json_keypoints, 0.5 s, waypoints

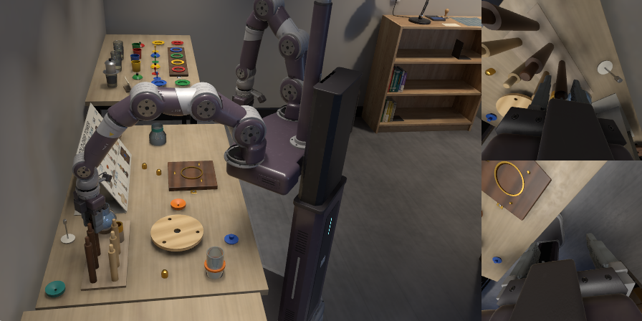R 291 -208 243, 0 0 -100, 6 -100 0, 94. L 415 517 135, 0 -1 -100, 100 -10 0, 41. Base. Camera -521 1299 1103, 40 -75 -52, -86 -50 6
{"right": {"points": [291.0, -208.1, 362.7, 287.5, -151.3, 242.7, 294.3, -265.1, 242.8]}, "left": {"points": [414.9, 518.3, 255.3, 445.0, 514.5, 135.2, 384.1, 520.5, 135.3]}, "base": [0.0, 0.0, 0.000]}

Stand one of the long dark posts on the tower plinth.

{"right": {"points": [291.1, -208.5, 362.6, 287.6, -151.6, 242.6, 294.4, -265.4, 242.6]}, "left": {"points": [414.8, 517.5, 251.0, 430.4, 516.0, 131.0, 399.4, 519.0, 131.0]}, "base": [0.0, -0.1, 0.000]}
